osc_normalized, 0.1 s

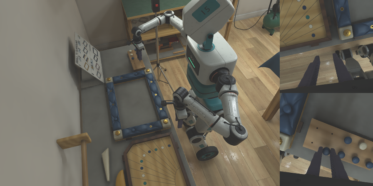R 415 -445 73, 1 0 -100, 26 -97 0, 22. L 333 309 176, 0 0 -100, -8 -100 0, 38. Base. Camera 586 918 1242, -6 -64 -76, -97 21 -10

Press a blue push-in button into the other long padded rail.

[-0.007, 0.058, 0.105, 0.003, 0.003, 0.074, 1.00, 0.000, 0.000, 0.000, 0.000, 0.000, 0.000, 0.40, 0.000, 0.000, 0.000]
